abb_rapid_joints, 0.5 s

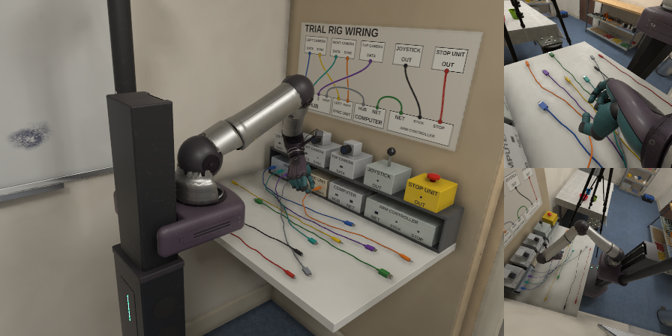R joints 3 66 39 75 122 -97 29, 548 34 102, 27 -41 -87, -86 -51 -3, 11, tips 17 28 106, 17 66 108, 6 43 74, -10 40 66, -21 39 60. Torso joints 723. Base. Camera -447 -806 683, 60 71 -36, 77 -64 4
MoveAbsJ [3.0,65.9,39.1,74.7,121.7,-97.3,28.5], vmax, fine, tool0;
g_MoveTo 11.4;
Set_thumb [17.4,28.1,106.3];
Set_index [17.3,65.9,108.0];
Set_middle [5.9,43.2,73.7];
Set_ring [-9.7,40.0,66.0];
Set_little [-21.3,38.7,59.8];
Set_torso [722.7];
Set_base [0.0,0.0,0.0];

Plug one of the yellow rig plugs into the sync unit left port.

MoveAbsJ [15.2,64.7,36.2,76.3,131.3,-98.6,37.2], vmax, fine, tool0;
g_MoveTo 11.3;
Set_thumb [17.4,28.0,106.3];
Set_index [17.1,65.6,107.9];
Set_middle [5.8,43.4,74.1];
Set_ring [-9.7,39.9,66.0];
Set_little [-21.1,38.6,59.8];
